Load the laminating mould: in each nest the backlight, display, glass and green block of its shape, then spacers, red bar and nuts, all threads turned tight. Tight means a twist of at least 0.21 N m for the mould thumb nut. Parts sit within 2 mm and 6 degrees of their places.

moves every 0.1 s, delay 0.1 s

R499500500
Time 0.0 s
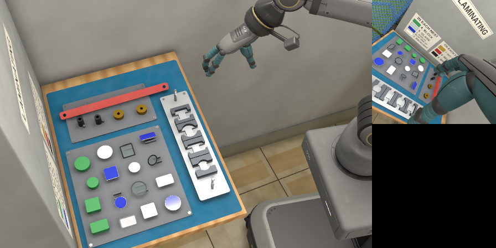C557 R525704421500600500402500482080t513490603i518589604m503590605e624668405

Rm500499500
Ri498500500m500484499
Ri496500500m500463488
Ri496500500m501453468
Ri497500500m502464463
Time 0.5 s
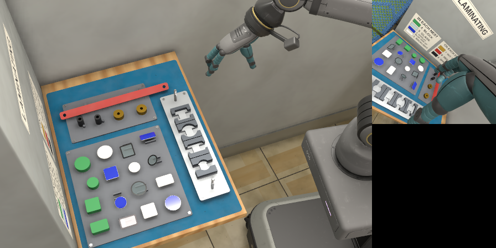C557 R525704421500600500402500482068t513490603i514589604m504553593e624668405

Rm501484473
Rm501496488
Rm500499494
Rm500500496
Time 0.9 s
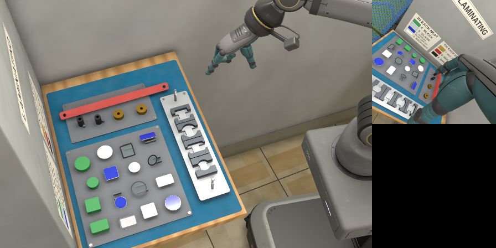C557 R525704421500600500402500482060t513489603i513589604m505537565e624668405

R497502498t500506501i500495501m500500497
R494506493t500509500i500490498
R487513483t500512495i500487493
R480521473t500513488i500487486
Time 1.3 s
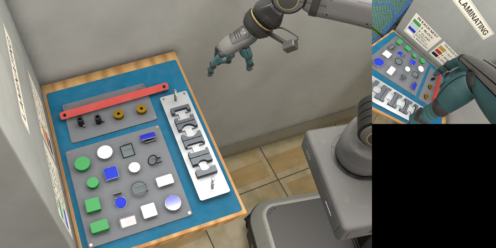C557 R524706419500600500402500482045t513499603i513577602m505537562e624668405

R473527464t500511487i500489489
R469533457t500511491i500490494
R467536453t500503499i500499500
R466537451t500510498i501491497m500500498
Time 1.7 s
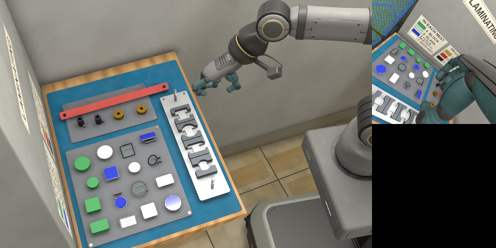C557 R515715406500600500402500482026t513512592i513565592m505537562e618668406

R465537451t500501499i500498500m501500500
R465537451t500501498m500500501
R466535453t500501499i500498500m500500501
R468533455t501509498i502491497m500500498
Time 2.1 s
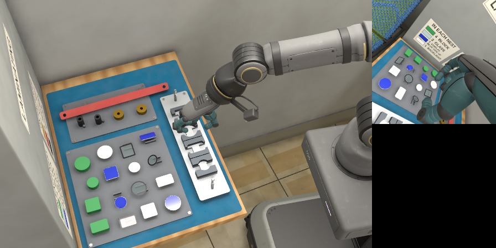C557 R504728390501600500402501482022t513515590i514562592m505537563e605668406

R473528463t500501500i500499500m500500499
R480521472i499504501m500500501
R487513483t500496501m500500501
hold
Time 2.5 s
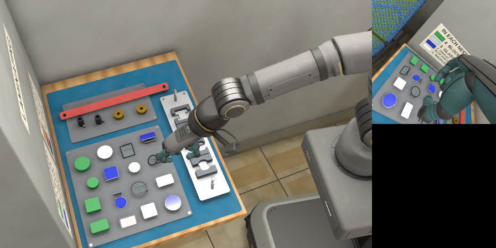C557 R496736379500600500402500481020t513516590i514562591m505537562e596670405

hold
hold
R500500500
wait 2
B500499500
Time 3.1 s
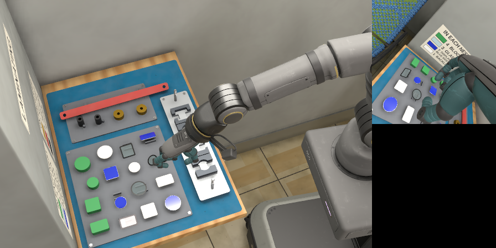C557 R496736378500600500402500482021t513516591i513563592m505537562e595670404

B503493503
B508481508
B515468513
B520458517
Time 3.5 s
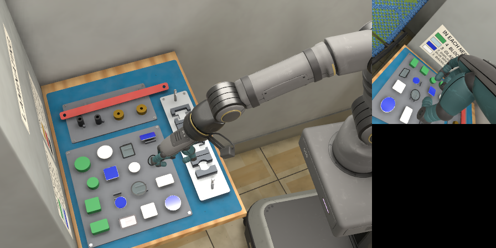C557 R492736381500600500402500479021t513516591i513563592m505537562e591670410

B523450521
B525444523
B527442524
B527443524
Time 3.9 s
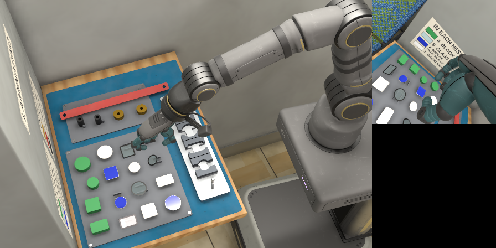C557 R480736393500600500404500473021t513516591i513563592m505537562e576670428

B525447523
B521453519
B517463515
B512475511
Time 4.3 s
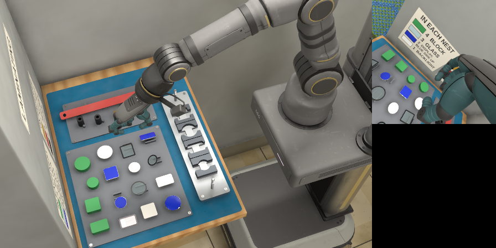C557 R467736403500600500405500468021t513516591i513563592m505537562e562670442

B506487506
hold
hold
hold
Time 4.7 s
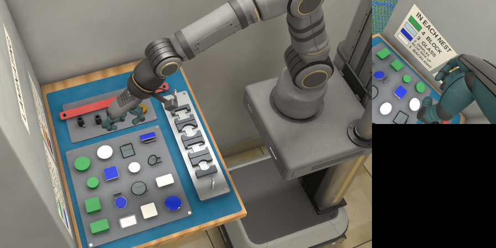C557 R466736403500600500406500467021t513516591i513563592m505537562e560670444

hold
hold
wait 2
R500502500
R500506500e500506500
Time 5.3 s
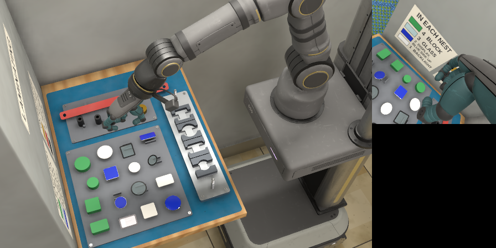C557 R466736403500600500406500467021t513516591i513563592m505537562e560670444

R499513501e500513500
R499520501e500521500
R499526501e500525500
R500531500e499527500
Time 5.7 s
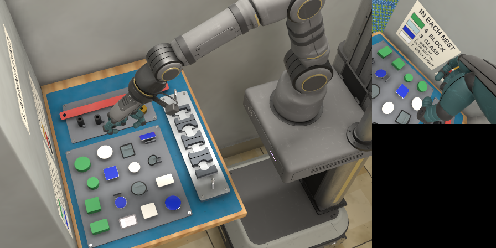C557 R466742404500600500406500467021t513516591i513563592m505537562e560676444

R500532500e499527500
R500530500e499527500
R499527501e500527500
R499526501e500527500
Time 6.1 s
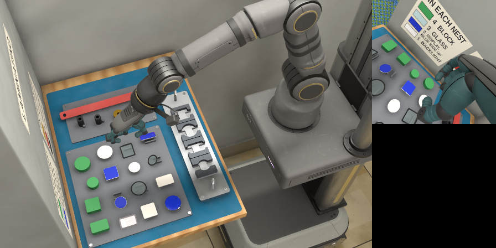C557 R466752403500600500406500467021t513516591i513563592m505537562e559685444

R499526500e500527500
R500526500e500527500
R500526500e500527500
R500527501e500527500
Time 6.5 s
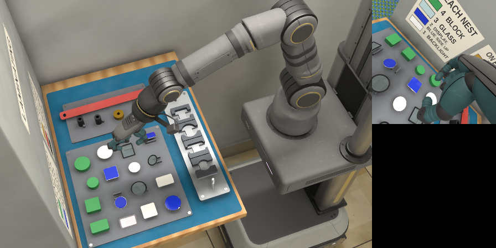C557 R466761403500600500406500467021t513516591i513563592m505537562e559693444

R500527501e500527500
R499527501e500527500
R499526500e500527500
R499526500e500527500
